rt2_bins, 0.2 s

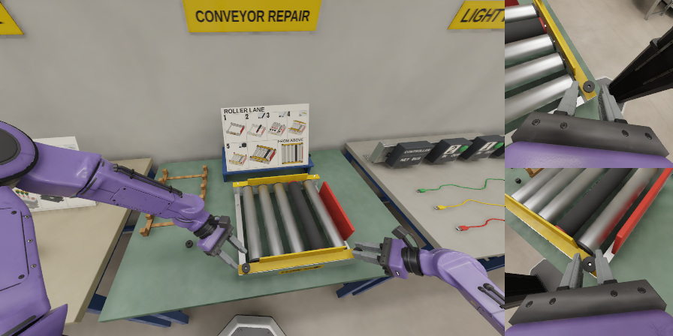R 365 -341 100, 42 60 -68, 82 -58 0, 26. L 314 56 138, -33 -66 -68, -89 45 0, 38. Base. Camera 132 4 685, 73 3 -69, 4 -100 0

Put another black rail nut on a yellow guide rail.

0 128 128 128 128 128 128 220 128 129 128 128 128 128 151 128 128 128
